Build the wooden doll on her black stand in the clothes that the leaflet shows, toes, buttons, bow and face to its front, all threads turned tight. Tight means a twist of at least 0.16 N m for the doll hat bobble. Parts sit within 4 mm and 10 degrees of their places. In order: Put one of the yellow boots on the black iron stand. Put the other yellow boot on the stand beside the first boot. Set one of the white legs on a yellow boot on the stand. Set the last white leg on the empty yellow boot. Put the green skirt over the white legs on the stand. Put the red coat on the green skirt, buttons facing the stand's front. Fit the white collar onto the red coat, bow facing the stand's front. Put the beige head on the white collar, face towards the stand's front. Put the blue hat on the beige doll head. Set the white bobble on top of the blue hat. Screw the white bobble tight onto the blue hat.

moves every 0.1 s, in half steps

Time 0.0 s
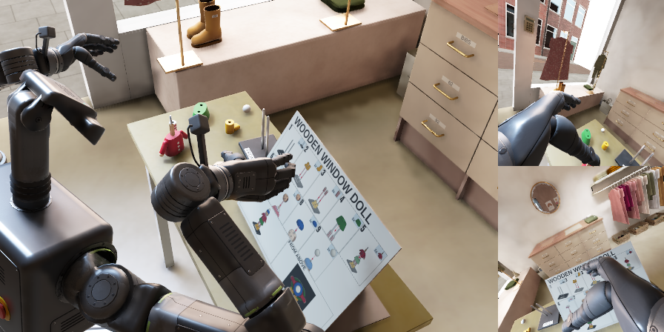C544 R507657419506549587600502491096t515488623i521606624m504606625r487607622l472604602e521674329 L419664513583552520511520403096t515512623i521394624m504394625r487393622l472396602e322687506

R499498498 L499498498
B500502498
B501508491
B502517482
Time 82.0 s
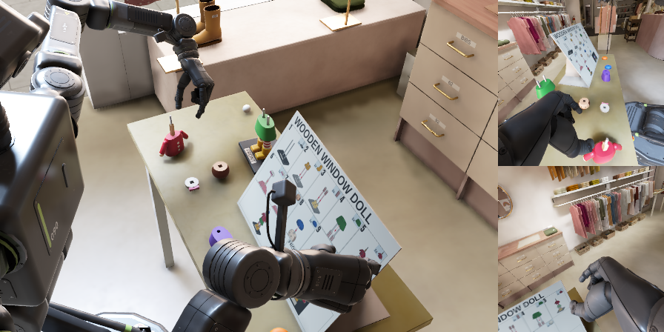C544 R540651360529565570592500462024t515520624i515574625m506543574r490540566l479539560e460653277 L460711525472586459418501557035t515488624i515419626m506457575r490460566l478461560e392641530

L455562512504512498500
L468550499504508500500
L482532491
L494514492
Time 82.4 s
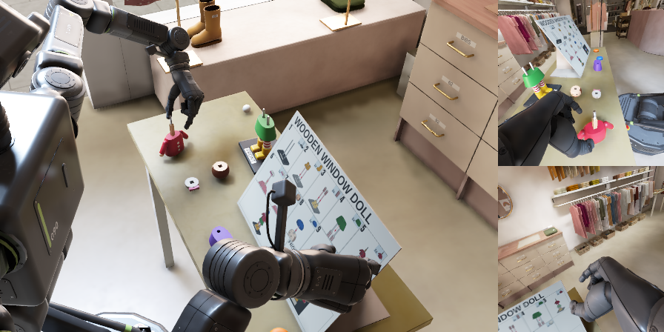C544 R540651360529565570592500462024t515520624i515574625m506543574r490540566l479539560e460653277 L453722526470587462422500562035t515488624i515419626m506457575r490460566l478461560e393641530

L500504496500502500500
L501498497
hold
hold
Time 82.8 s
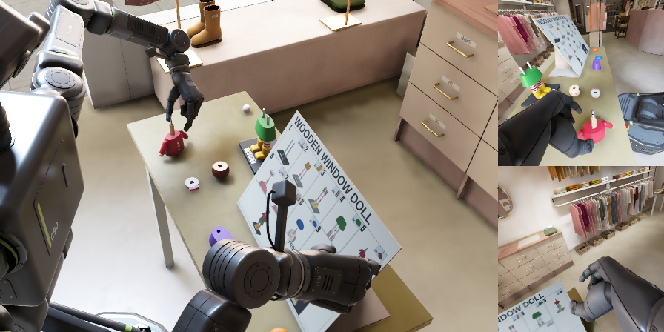C544 R540651360529565570592500462024t515520624i515574625m506543574r490540566l479539560e460653277 L453722526469587462422500563035t515488624i515419626m506457575r490460566l478461560e394641530

hold
hold
L503496496
hold
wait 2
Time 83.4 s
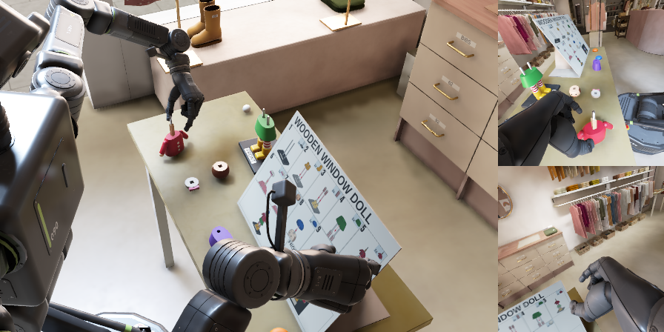C544 R540651360529565570592500462024t515520624i515574625m506543574r490540566l479539560e460653277 L453722525469587462422500563035t515488624i515419626m506457575r490460566l478461560e394641530

L495514491t500496500i500503500
L490528485t500495500i500504500m500500499r500500499l501500499
L485538481t500498500i500502500r499500500l501500500
L485538481t500497500i500503500r500500499
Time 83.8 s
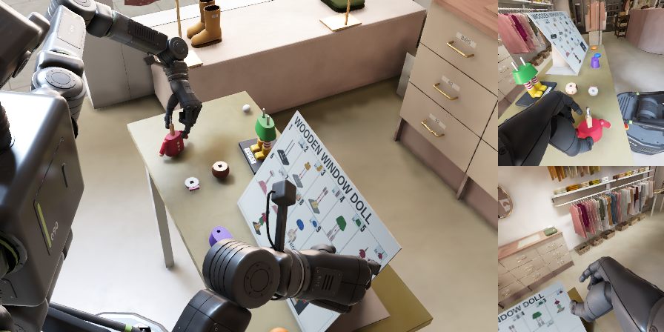C544 R540651360529565570592500462024t515520624i515574625m506543574r490540566l479539560e460653277 L451728523469587462422500563030t515485624i515422626m506457574r490460566l479461560e394642530

L487534484t500499500i500501500r500500501
L491524487t500499500m500500501
L494512492t500501500i500499500
hold
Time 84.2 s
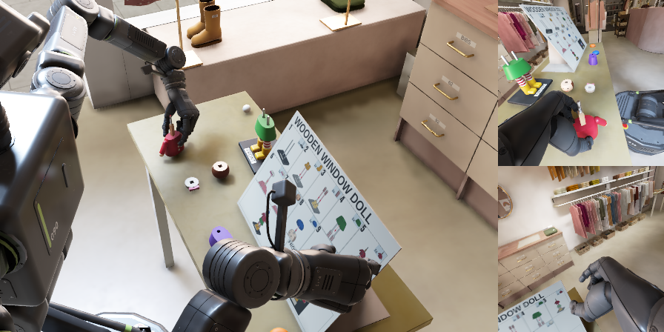C544 R540651360529565570592500462024t515520624i515574625m506543574r490540566l479539560e460653277 L449733521469587462422500563029t515484624i515423626m506457574r490460567l479461560e395642530

Lr500500499
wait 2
Lt500495500i500505500
hold
Lt500495500i500505500
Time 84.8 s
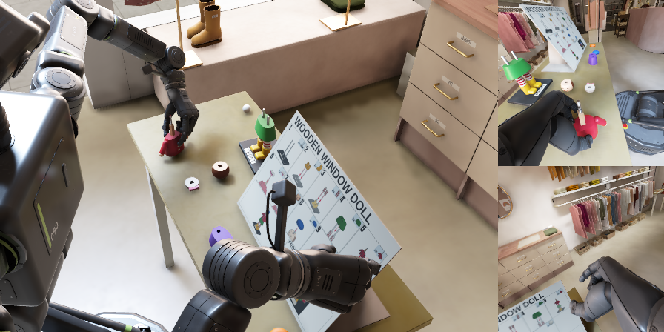C544 R540651360529565570592500462024t515520624i515574625m506543574r490540566l479539560e460653277 L449733521469587462422500563025t515481624i515426626m506457575r490460566l479461560e395642530

Lt500496500i500506500
Lt500496500
Lt500496500i500506500
Lt500497499i500504499m500500499l500500499
Lt500493498i501508498m500500497r500500498l500500498
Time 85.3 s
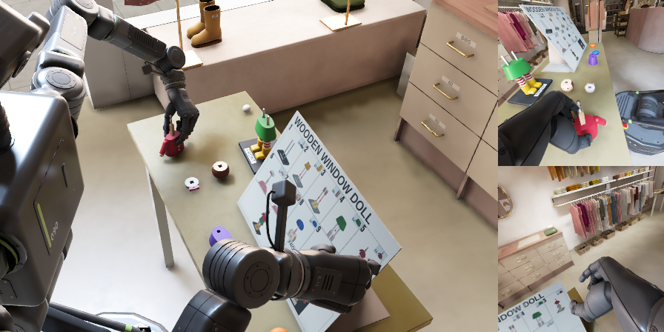C544 R540651360529565570592500462024t515520624i515574625m506543574r490540566l479539560e460653277 L449733521469587462422500563021t515479625i515430626m507457574r490460566l479461559e395642530

Lt501488497i502512497r500500497l501500497
Lm500500497r500500497
L502490499t501487498m500500497r500500497l501500497
L502476499t501488498m500500497r500500497
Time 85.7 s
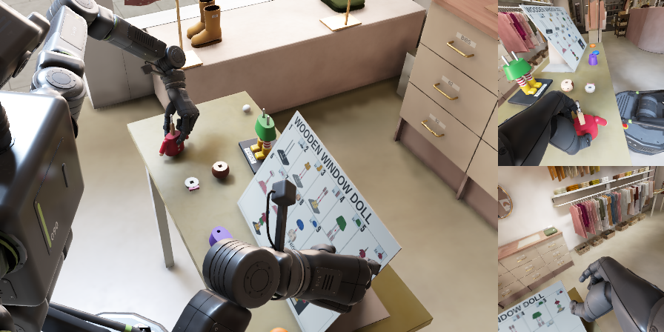C544 R540651360529565570592500462024t515520624i515574625m506543574r490540566l479539560e460653277 L449732521469587462422500563019t515478624i516431625m507456570r490460562l479461556e395642530

L501460497500506500500m500500497r500500497l500500498
L503446494500516500500m500500497r500500497l500500498
L508438489500526500500
L517434480500534500500m500500497r500499497l500499498
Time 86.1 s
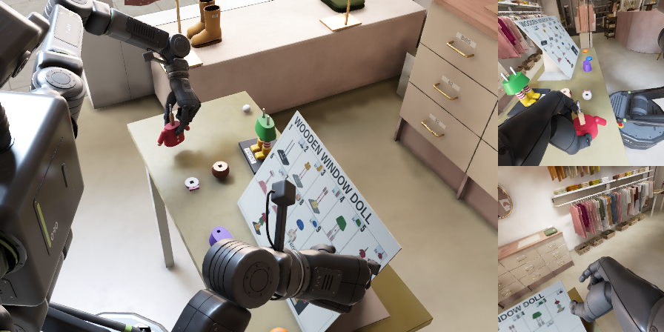C544 R540651360529565570592500462024t515520624i515574625m506543574r490540566l479539560e460653277 L450723520466587466429500571019t515478624i516431625m507456567r490460559l479461554e393641530

L523440470500538500500
L529448460500540500500m500500497l500499498
L529458456500540500500
L529462456500540500500t502488498m500499498r499499499l500499499
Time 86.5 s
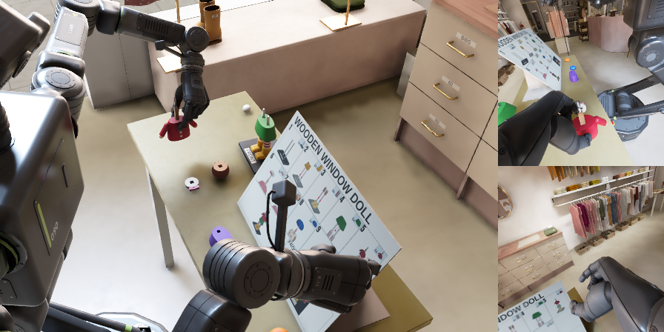C544 R540651360529565570592500462024t515520624i515574625m506543574r490540566l479539560e460653277 L455712513457588478454500589019t515478624i516431625m507456564r490459557l479460552e398642531

L527462457500538500500
L526462459500538500500
L525460462500540500500m500499500r500498499l500499500
L525460466500540500500
